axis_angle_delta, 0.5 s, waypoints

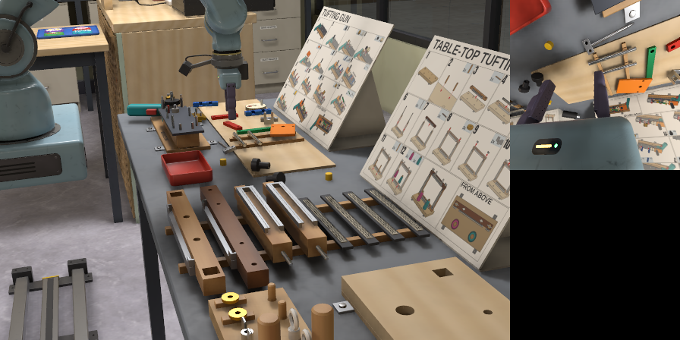R 502 53 855, 0 0 -100, 16 99 0, 64. Base. Camera 177 -1373 1218, 24 91 -33, 96 -27 -4

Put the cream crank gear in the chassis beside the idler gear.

position: 6.4 18.8 -1.8; rotation: 0.00 -0.01 1.00 30.7
base: 0.0 0.0 0.0
